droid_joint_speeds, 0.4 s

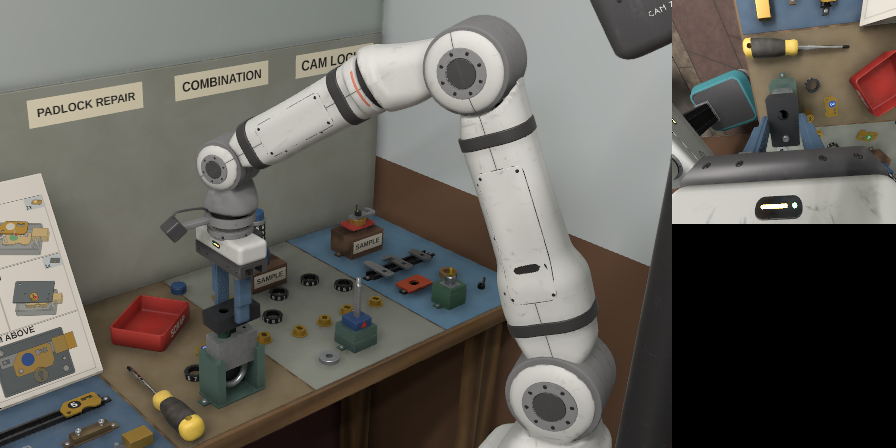R joints -8 16 108 0 56 -67, 529 66 145, 0 0 -100, 96 -26 0, 40. Torso joints 424. Base. Camera -223 938 792, 50 -76 -41, -83 -56 3

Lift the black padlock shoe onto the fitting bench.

[0.29, -0.07, 0.01, 0.00, 0.06, -0.29, 0.68, 0.000, 0.000, 0.000, 0.000]
